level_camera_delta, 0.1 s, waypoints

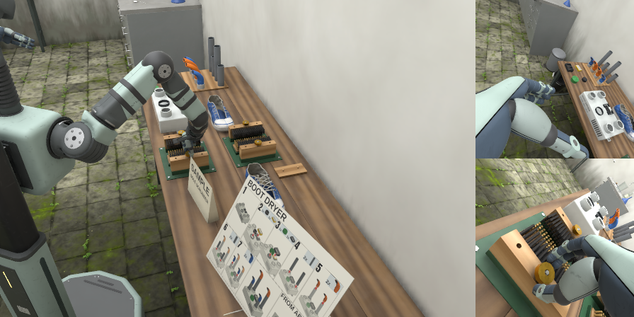R -183 873 1250, 1 100 -1, -41 1 91, 36, tips 13 15 105, 20 64 106, 5 63 105, -8 34 55. L -792 517 1470, 91 42 7, 24 -38 -89, 81, tips 13 10 103, 18 -89 104, 3 -89 105, -11 -90 102. Base. Camera 967, 0 59 81, 100 -1 0

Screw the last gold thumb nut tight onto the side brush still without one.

R500500500500445501500t499499500m500500500r500500500 L499500501 B500500500
